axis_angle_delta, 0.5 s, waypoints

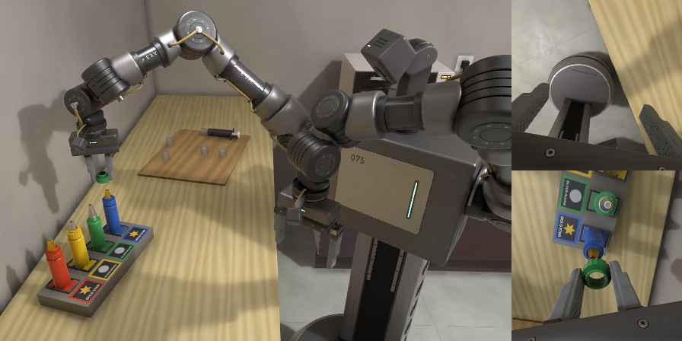R 470 -609 212, -1 0 -100, 77 -63 0, 32. L 384 -45 213, 0 0 -100, 0 -100 0, 110. Base. Camera 938 256 742, -69 -53 -49, -62 79 1

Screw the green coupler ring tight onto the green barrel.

right position: 6.4 3.3 -1.4; rotation: 0.01 -0.01 1.00 23.2; gripper: 2.2
left position: 0.0 0.0 0.0
base: 0.0 0.0 0.0
